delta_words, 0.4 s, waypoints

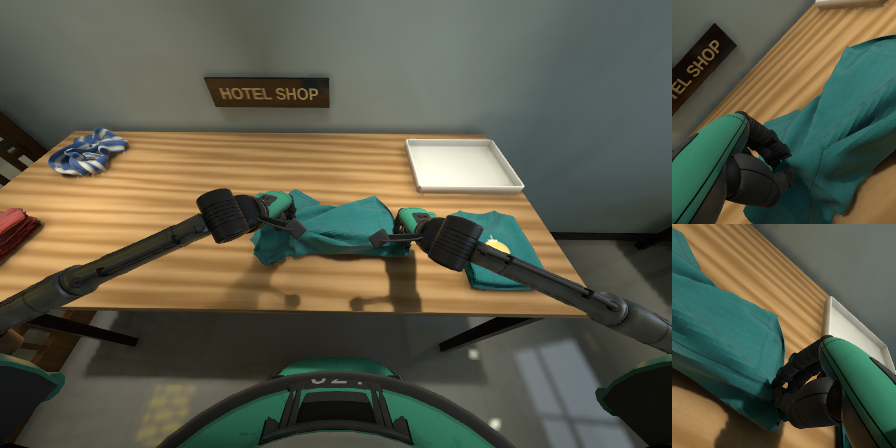R 154 454 292, 0 100 10, 2 -10 100, 0, tips 17 48 121, 23 59 126, 4 55 124, -13 52 122, -28 53 109. L -118 438 321, 2 99 10, -25 10 -96, 0, tips 17 -45 122, 20 -60 126, 4 -59 126, -13 -53 122, -28 -55 110. Base. Head 0 48. Camera 1323, 0 80 60, 100 0 0

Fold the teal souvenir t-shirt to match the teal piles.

R right 1 up 43 away 17 tipaway 5t501518491i498483494m501495497r500501500l500501500 L left 2 up 50 away 13 tipaway 5 ccw 6 tipright 1t502481491i499517494m501509497r500501500l500500500 B500499500
